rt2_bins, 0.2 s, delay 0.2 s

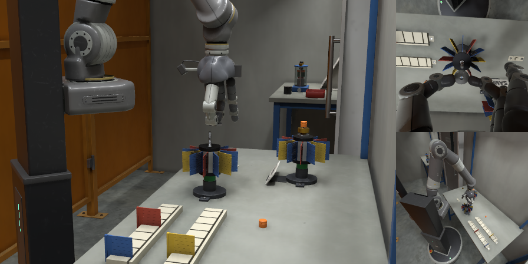R 301 -288 1057, 0 1 -100, 68 73 0, 26, tips 0 -26 158, 30 101 173, 0 23 161, -30 105 172. Base. Camera -359 -1433 1296, 46 87 -20, 88 -47 0

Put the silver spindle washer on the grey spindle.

0 120 136 121 128 128 128 237 128 128 128 128 128 128 128 128 128 128 128 128 128 128 128
